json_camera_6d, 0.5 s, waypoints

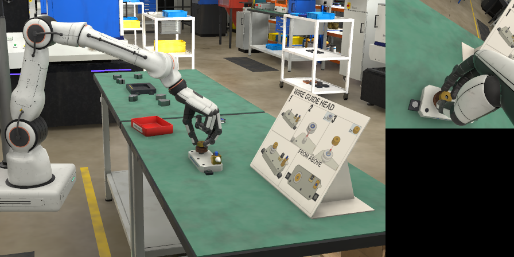R 29 42 1862, -2 96 27, 100 3 -3, 17, tips 29 47 176, 34 87 178, 7 83 176, -14 58 81, -31 59 73. Base. Camera 620, 0 -96 -27
{"arm": {"position": [0.029, 0.042, 1.862], "rotation": [0.038, -0.268, 0.963, 0.999, 0.028, -0.031], "gripper": 0.017, "thumb": [0.029, 0.047, 0.176], "index": [0.034, 0.087, 0.178], "middle": [0.007, 0.083, 0.176], "ring": [-0.014, 0.058, 0.081], "little": [-0.031, 0.059, 0.073]}, "base": [0.000, 0.000, 0.000]}

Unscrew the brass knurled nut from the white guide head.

{"arm": {"position": [0.029, 0.040, 1.862], "rotation": [-0.165, -0.279, 0.946, 0.986, -0.037, 0.161], "gripper": 0.003, "thumb": [0.022, 0.084, 0.160], "index": [0.031, 0.067, 0.170], "middle": [0.008, 0.070, 0.170], "ring": [-0.014, 0.061, 0.079], "little": [-0.030, 0.059, 0.072]}, "base": [0.000, 0.000, 0.000]}
